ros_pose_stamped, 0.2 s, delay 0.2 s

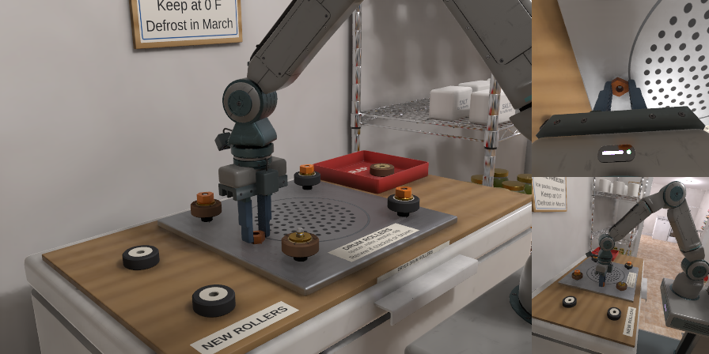R 524 131 41, 0 0 -100, 0 -100 0, 26. Camera -137 674 381, 73 -63 -27, -66 -75 -4
pose: {position: {x: 0.5242, y: 0.1312, z: 0.0415}, orientation: {x: -1.000, y: -0.001, z: 0.000, w: 0.000}}
gripper: {position: 0.0263}

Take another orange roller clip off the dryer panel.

pose: {position: {x: 0.5242, y: 0.1312, z: 0.0416}, orientation: {x: -1.000, y: 0.002, z: -0.003, w: 0.000}}
gripper: {position: 0.0463}
